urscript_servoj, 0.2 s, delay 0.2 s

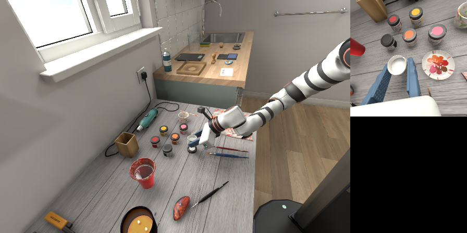R joints -22 37 101 -9 -50 -110, 397 -450 823, 57 -47 -68, -66 -75 -3, 43. Torso joints 793. Camera 632 22 1345, -25 -76 -60, -92 38 -9
servoj([-0.3864, 0.6465, 1.7684, -0.1638, -0.8725, -1.9190])
rq_move(142)
set_torso([0.793])

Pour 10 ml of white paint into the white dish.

servoj([-0.5059, 0.8364, 1.8334, 0.0140, -0.9900, -1.5975])
rq_move(158)
